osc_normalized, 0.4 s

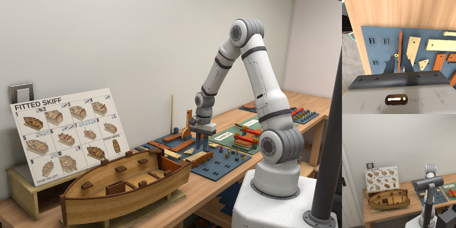R 398 -275 93, 0 1 -100, 98 -20 0, 23. Camera 46 1097 698, 33 -89 -30, -93 -36 4

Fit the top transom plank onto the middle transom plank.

[-0.020, -0.094, -0.128, 0.000, -0.001, -0.181, 0.58]
